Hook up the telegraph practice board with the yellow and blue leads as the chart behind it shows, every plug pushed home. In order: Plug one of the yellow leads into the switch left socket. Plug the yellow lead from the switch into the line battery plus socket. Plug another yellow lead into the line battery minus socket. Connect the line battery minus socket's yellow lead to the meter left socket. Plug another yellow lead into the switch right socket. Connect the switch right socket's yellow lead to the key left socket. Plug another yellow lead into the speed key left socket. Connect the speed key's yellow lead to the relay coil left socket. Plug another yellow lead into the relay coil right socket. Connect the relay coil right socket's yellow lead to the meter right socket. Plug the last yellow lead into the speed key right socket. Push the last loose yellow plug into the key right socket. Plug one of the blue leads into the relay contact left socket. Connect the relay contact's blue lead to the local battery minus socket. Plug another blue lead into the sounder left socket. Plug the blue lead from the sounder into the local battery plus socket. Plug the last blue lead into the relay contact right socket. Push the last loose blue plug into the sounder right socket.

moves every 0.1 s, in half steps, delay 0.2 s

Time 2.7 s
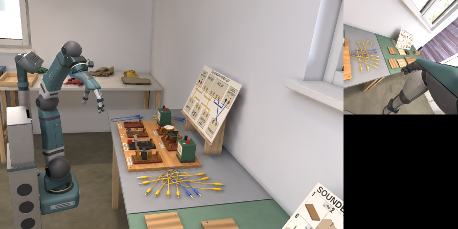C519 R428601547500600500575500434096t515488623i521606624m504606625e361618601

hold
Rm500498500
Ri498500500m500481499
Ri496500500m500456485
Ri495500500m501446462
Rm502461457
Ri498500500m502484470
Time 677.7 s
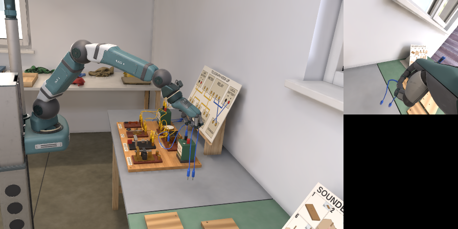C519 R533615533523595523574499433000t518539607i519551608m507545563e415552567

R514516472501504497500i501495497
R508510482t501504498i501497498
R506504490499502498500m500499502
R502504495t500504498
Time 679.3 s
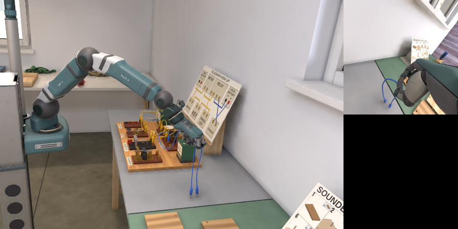C519 R535635532525594523573497432000t518539607i520551608m507544566e421557566

R475550564500490500500
R474552562500490500500
R477556558500492500500
R479558557501492502500
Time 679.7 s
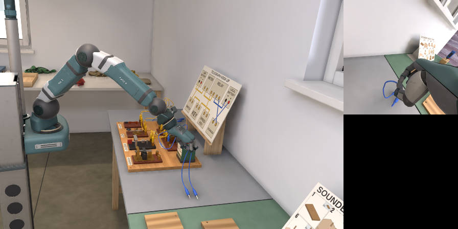C519 R529646546523594524577497436000t518539607i520551608m507544566e419554570

R479562557501492502500
R478562555500492500500
R479562553500492500500
R479562553500492500500
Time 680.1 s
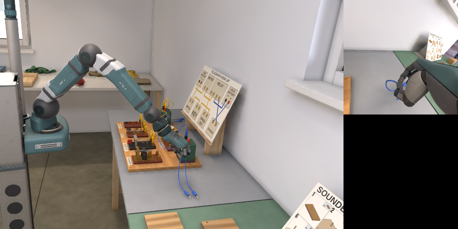C519 R524659558521594526581498442000t518539607i520551608m507544566e421555573

R479562553500492500500
R478564551500492500500
R481560545500492500500
R486554537500494500500
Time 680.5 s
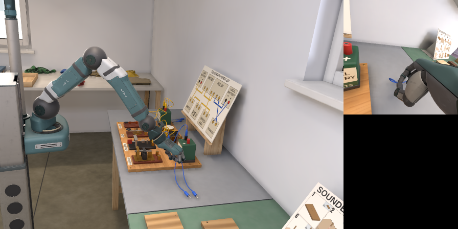C519 R519673570520594527585497447000t518539607i520551608m507544566e425559576

R490540524500496500500
R496526514
R498516508
R498508505
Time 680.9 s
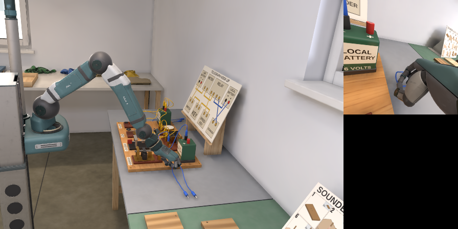C519 R516684577519594528587497451000t518539607i520551608m507544566e430563579

R498504501500500500500
hold
hold
hold
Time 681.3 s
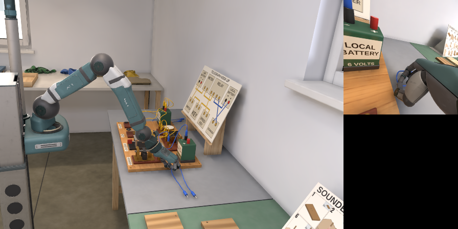C519 R515687578519594528587497451000t518539607i520551608m507544566e431565579

Rt500502498i500498498m500500501
Rt500497499i499505499m500500504
Rt499492500i498512500m499500506
Rt500490500i498513500m500500503
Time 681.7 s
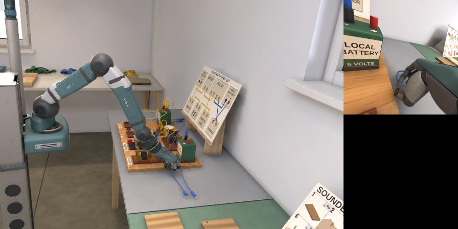C519 R515687578519594528587497451000t518539607i519552608m507544567e431565579

Rm500500502
Rm500500502
hold
Rm500500502
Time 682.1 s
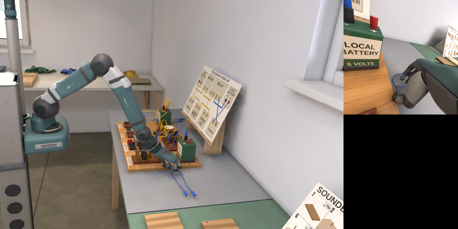C519 R515687578519594528587497451011t518529606i518565607m506544572e431565579

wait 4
R500492500
R500476500
R500460500
R500446500
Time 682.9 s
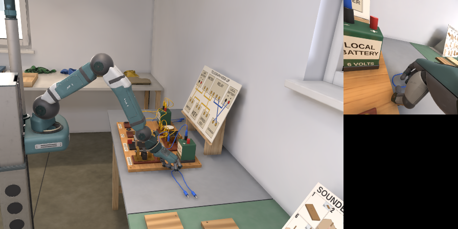C519 R515686578519594528587497451011t518529606i517565607m506543574e431564579

R500448500
R498460501
R501474502
R501484502
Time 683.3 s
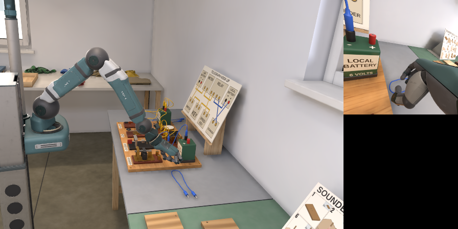C519 R515676578519594528587497451011t518529606i517565607m506543574e425558579

R500492500
R500496500
hold
hold
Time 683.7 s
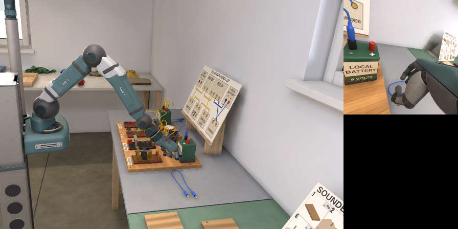C519 R515672578519594529587497451011t518529606i517565607m506543574e423556580

hold
R503496489496496500500
R508494477488492500500
R511496466481486499500
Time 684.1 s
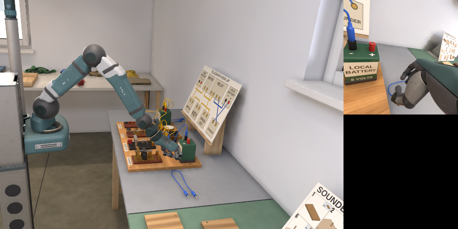C519 R515672578518594528588497452011t518529606i517565607m506543574e423556580

R513498461472478499500
R515500453468474499500
R517502447464472501500
R518504445462470500500
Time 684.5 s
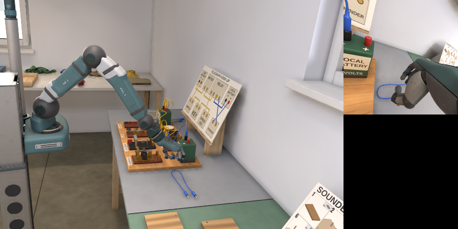C519 R518671570516598514593490465011t518529606i517565607m506543574e423557578

R517504443462470500500
R518506445462472500500
R515508444462472502500
R515508444461472503500
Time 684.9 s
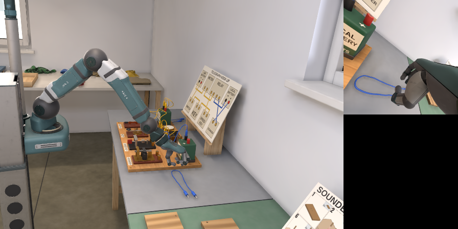C519 R522672557515598490598484490011t518529606i517565607m506543574e426560574

R517508443461472503500
R518510445461472503500
R516512446461474503500
R513510452465478503500
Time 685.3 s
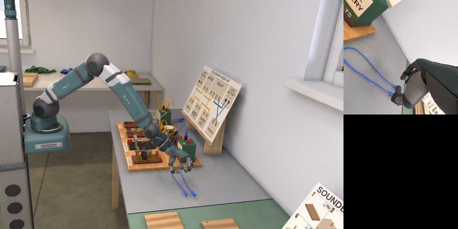C519 R526673544518592465598487516011t518529606i517565607m506543574e429563570

R510510460472480504500
R507508471479486503500
R505508479487492500500
R505504484
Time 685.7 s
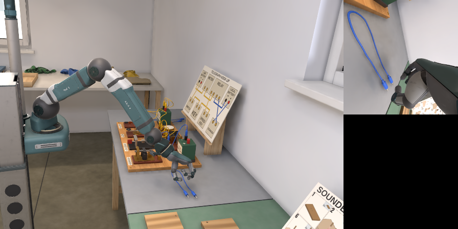C519 R529675534523582447594496534011t518529606i517565607m506543574e431568566

R502504487498500501500
R501502493
R501500497
hold
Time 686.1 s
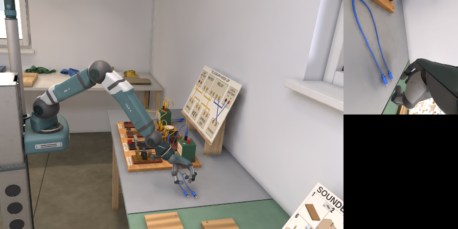C519 R530676531523579444593498536011t518529606i517565607m506543574e432570565

hold
R501516497
R502532495
R502544495
R501546497
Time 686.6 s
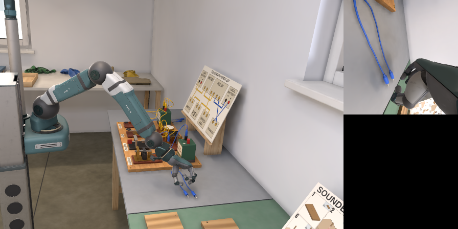C519 R530679530523579444593498536011t518529606i517565607m506543574e433571564

R499536498500500500500
R499520498
R495510498
R492506498500502500500
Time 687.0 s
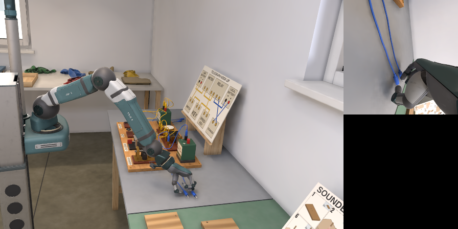C519 R530687529523579444593498536011t518529606i517565607m506543574e436577563

R489508497
R488510495
R488508495500502500500
R488502495
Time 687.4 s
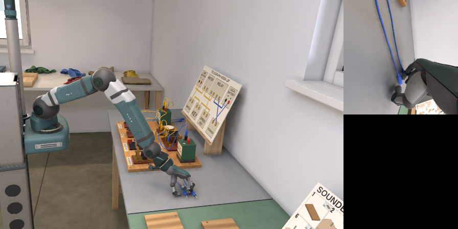C519 R528689529523579444594498535011t518529606i517565607m506543574e437577563

R489500497
R491500496
R488500495500502500500
R488498495
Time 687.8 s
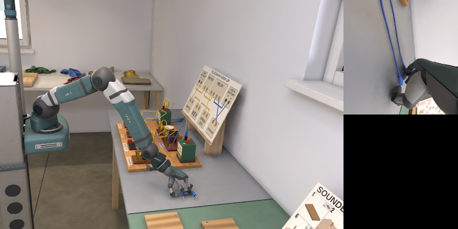C519 R526690528522579443594498534011t518529606i517565607m506543574e436577562

R497492499
R505486502
R505478502
R503472501
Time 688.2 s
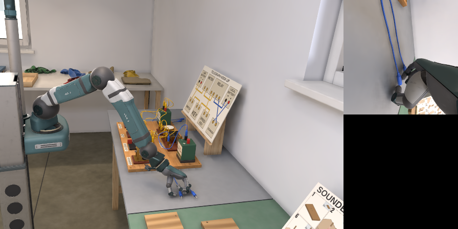C519 R524689527522579443594498534011t518529606i517565607m506543574e435576562

R499464503
R500460504500500500500
R500464504
R499476503
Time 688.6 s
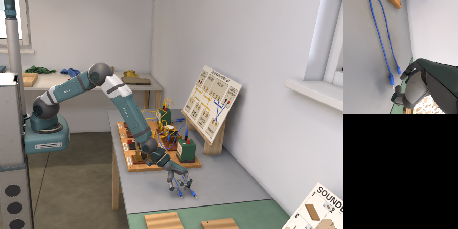C519 R525682528522579443594498534011t518529606i517565607m506543574e433572563

R500484500
R500490500
hold
R500498500
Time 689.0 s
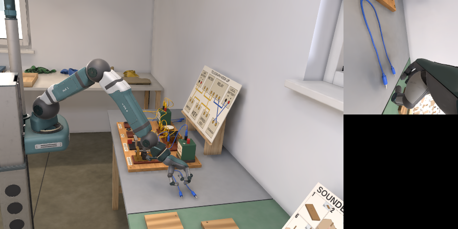C519 R525677528522580444594498534011t518529606i517565607m506543574e431568564

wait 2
R500496500
R500494500
R500498500
R500504500
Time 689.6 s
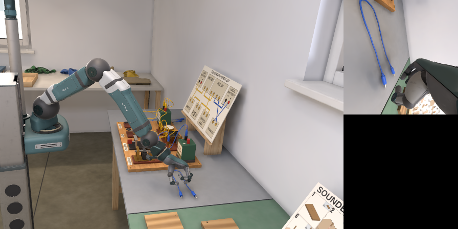C519 R525676528522580444594498534011t518529606i517565607m506543574e430568564

hold
R500502500
hold
hold
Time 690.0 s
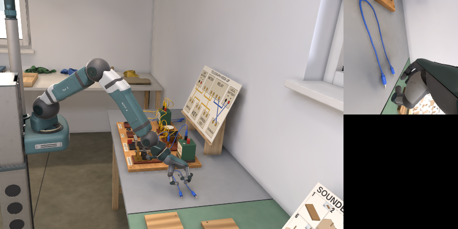C519 R525676528522580444594498534011t518529606i517565607m506543574e430568564

R501518502t500499500i500501500
R502538504500498500500
R503550505
R500552504
R499540503
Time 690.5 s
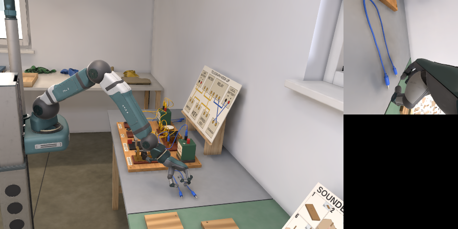C519 R525680528522579444594498534012t518528606i517566607m506544574e432570563

R501524502
R500512500
R500508500
R500506500
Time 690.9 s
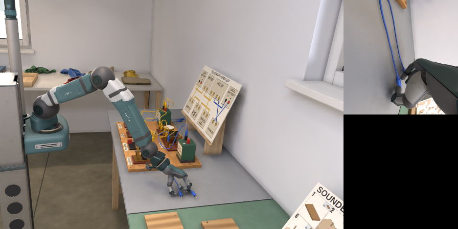C519 R525689529522579444594498535012t518528606i517566607m506544574e436576562

hold
R500502500
hold
Rt501504501i501495501
R500500500
